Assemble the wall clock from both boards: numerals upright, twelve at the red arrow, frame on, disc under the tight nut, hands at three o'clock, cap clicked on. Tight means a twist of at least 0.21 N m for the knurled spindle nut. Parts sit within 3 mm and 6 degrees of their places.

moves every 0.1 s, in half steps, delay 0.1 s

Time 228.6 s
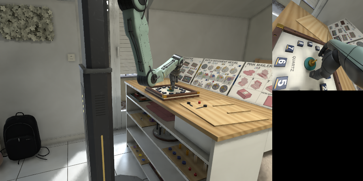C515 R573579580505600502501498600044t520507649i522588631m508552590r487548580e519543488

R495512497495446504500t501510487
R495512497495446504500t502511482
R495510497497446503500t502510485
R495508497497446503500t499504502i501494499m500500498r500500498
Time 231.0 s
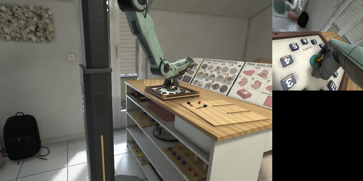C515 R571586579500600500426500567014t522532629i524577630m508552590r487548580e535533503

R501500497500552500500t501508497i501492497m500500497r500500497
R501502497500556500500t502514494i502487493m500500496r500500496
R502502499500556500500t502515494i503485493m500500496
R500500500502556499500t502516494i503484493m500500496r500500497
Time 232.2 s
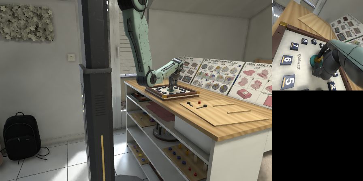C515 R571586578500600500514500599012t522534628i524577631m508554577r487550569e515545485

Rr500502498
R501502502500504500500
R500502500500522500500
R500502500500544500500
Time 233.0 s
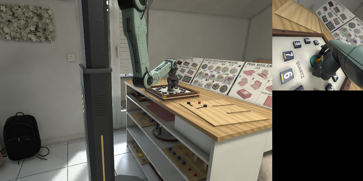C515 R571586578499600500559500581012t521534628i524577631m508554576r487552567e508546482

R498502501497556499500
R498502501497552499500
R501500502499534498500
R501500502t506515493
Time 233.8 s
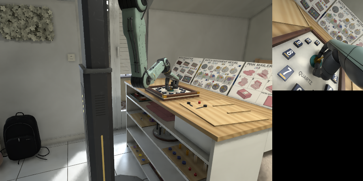C515 R571586577500600500588500548011t520535628i524576630m508554576r487552567e506546484

R499500503500538500500
hold
Rt506515493
hold
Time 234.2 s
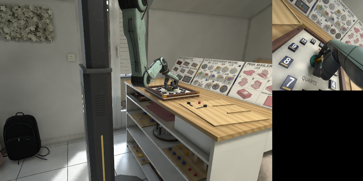C515 R571586577500600500594500533011t520535628i524576631m508554576r487552567e506546487

R501500504498506501500
R501502504498530501500
R499502503500548500500
R499500503500536500500
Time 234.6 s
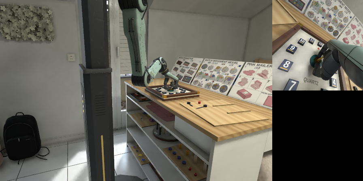C515 R571586577500600500599500514011t520535628i524576630m508554576r487552567e507545491

Rt507515493
hold
hold
R501502504500530500500
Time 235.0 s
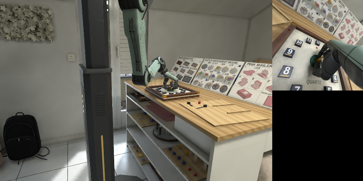C515 R571586577500600500600500509011t521535628i524576631m508554576r487552567e507544492

R499500503500552500500
R499500504497538499500
R501500504498516501500
hold
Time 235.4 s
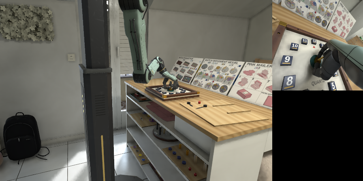C515 R570586577500600500599500484011t521535628i525576631m508554576r487552567e509542498

hold
R501502502498530501500
R499502503500552500500
R500502500500538500500
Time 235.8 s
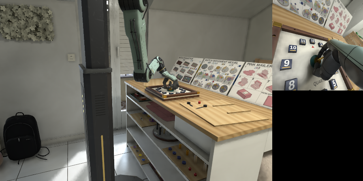C515 R570586577500600501594500466011t521535628i525576631m508554576r487552567e510540504

R500502500498516501500
Rt508515494
hold
R500502500500506500500
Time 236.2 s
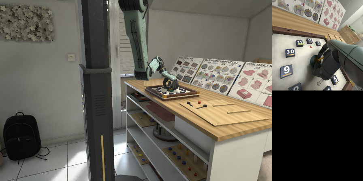C515 R570586577500600500592500460011t521535628i525576631m508554576r487552567e511539505

R500502500500524500500
R500502500498540501500
R500502500498532501500
hold
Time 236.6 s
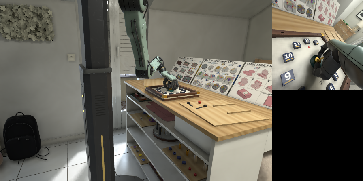C515 R570586577501600500583499444011t521535628i525577631m508554576r487552567e512536511

R499502498
hold
Rt507512496i501488494
R499500498501492502500t502504498i500496498
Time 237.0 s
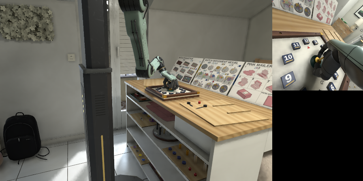C515 R570586577501600500582499443011t521535628i525577631m508554576r487552567e512536511

R499500498501484502500t500499500i500501500
R499498498500488500500
R502498499t499498500i500501500
Ri500501500
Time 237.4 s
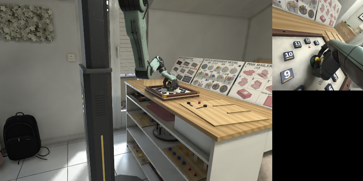C515 R570586577500600500587500451013t521533629i525578631m508554576r487552567e512537508

Rt500497500i500503500
Rt501493502i499507500m500499504r500498504
Rt501493500i498506499m500499508r500498506
Rt501497499m500498509r500499506
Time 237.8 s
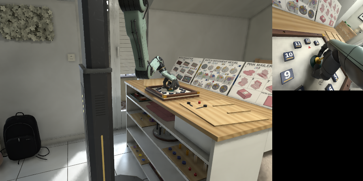C515 R570586577500600500587500450022t521527630i524584631m508553581r487550571e512537508

R500498500t501501499m500500507r500499507
R500482500m500500505r500499506
R500462500r500498505
R499444498m500500502
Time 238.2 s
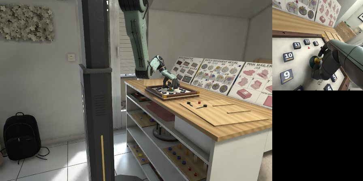C515 R570582577500600500587500450022t522528628i523585630m508552588r487549578e512537509

R501434496i500499500
R505450477498494501500t500501500
R513480454498486501500t500503499i500496499m500500498r500501499
R520502424500478500500t500502500i500499500m500501500r500500501
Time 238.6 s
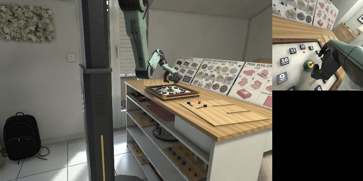C515 R571572572500600500589500455020t522529628i523583630m508552589r487548579e512539505

R527508399500472500500t500502500i500498500r500501500
R529510386500468500500t500500501i500501501m500500501r500500501
R528508384500468500500
R529508386500468500500
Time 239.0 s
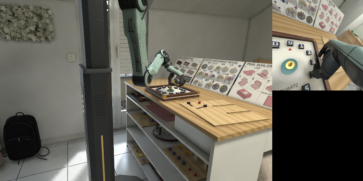C515 R578573549499600500597501477018t522530629i523583631m508553589r487549580e506547482

R529508388499468498500
R527508393499470498500
R525508400499472498500
R523516407499474498500
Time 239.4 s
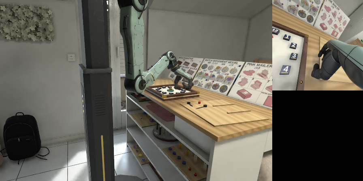C515 R584575525499600500600501501019t522530629i523583631m508552589r487549580e496549465

R523526413499476498500
R520534424499480498500
R512538452499486498500
R505536477
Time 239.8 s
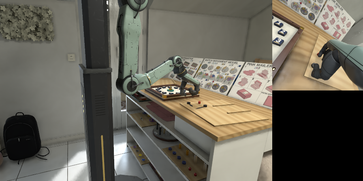C515 R588582509500600501599500516019t522530629i523583631m508552589r487549580e487548459

R501524491
R501512497
R500506500
R500504500498500501500
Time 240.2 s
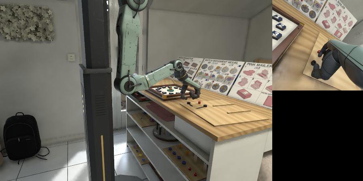C515 R588585508500600500599500517019t522530629i523583631m508552589r487549580e485548459

hold
hold
R498518501
R496534501t500502500i500498500
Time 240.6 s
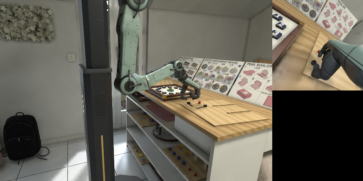C515 R588587508500600499599500517019t522530629i523583631m508552589r487549580e485548459

R496534501502498499500t500505500i500495500
R498524501
R499514498i501495500
R500506500i501495500
